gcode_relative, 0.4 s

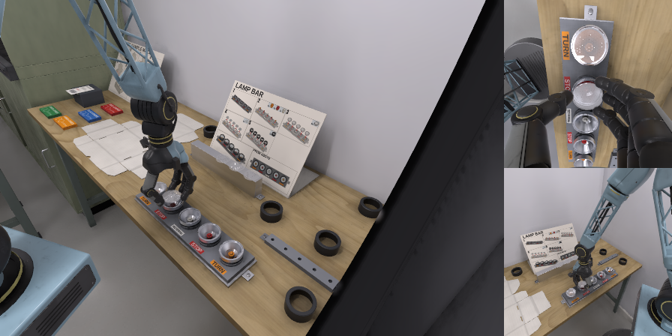R 498 -71 927, 2 -1 -100, 90 -43 2, 52, tips 0 -39 176, 30 20 178, 0 37 178, -30 21 178. Camera -55 -470 1487, 79 22 -58, 30 -95 4

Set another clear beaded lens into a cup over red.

G91 G1 X0.0 Y0.2 Z-9.1 A0.0 B0.0 C0.0 S37.7
